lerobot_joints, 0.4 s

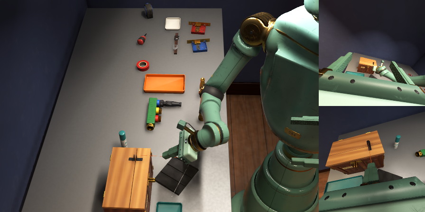R joints 22 20 -32 110 28 -139 -54, 472 -302 193, 45 -64 -62, -82 -58 0, 0. L joints 50 47 -23 134 -118 58 0, 416 89 536, 48 -87 -11, -86 -50 10, 110. Torso joints 468. Camera 1100 267 1388, -49 -46 -74, -64 76 -5
{"right_j1.pos": 22.2, "right_j2.pos": 19.9, "right_j3.pos": -31.9, "right_j4.pos": 110.2, "right_j5.pos": 27.7, "right_j6.pos": -139.0, "right_j7.pos": -53.9, "right_grip.pos": 0, "left_j1.pos": 49.5, "left_j2.pos": 46.6, "left_j3.pos": -22.9, "left_j4.pos": 134.2, "left_j5.pos": -118.0, "left_j6.pos": 57.9, "left_j7.pos": -0.3, "left_grip.pos": 100, "t1.pos": 467.6}

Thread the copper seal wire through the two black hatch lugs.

{"right_j1.pos": 22.4, "right_j2.pos": 20.6, "right_j3.pos": -32.2, "right_j4.pos": 109.6, "right_j5.pos": 27.7, "right_j6.pos": -137.8, "right_j7.pos": -53.9, "right_grip.pos": 0, "left_j1.pos": 49.5, "left_j2.pos": 46.7, "left_j3.pos": -22.8, "left_j4.pos": 134.2, "left_j5.pos": -118.0, "left_j6.pos": 57.9, "left_j7.pos": -0.3, "left_grip.pos": 100, "t1.pos": 467.6}
